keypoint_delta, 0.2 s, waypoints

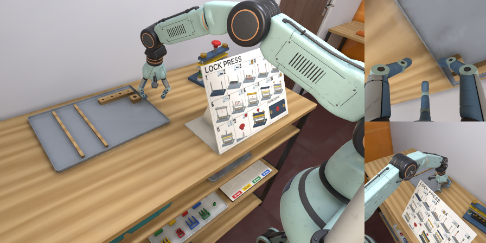R -67 561 850, -2 99 17, -92 -8 38, 64, tips 0 -40 147, 35 20 147, -35 20 147. Base. Camera 612, 6 64 77, 100 -9 0

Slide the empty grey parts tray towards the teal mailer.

R500520497506500501497500503t500500500i500500500m500500500 B500500500
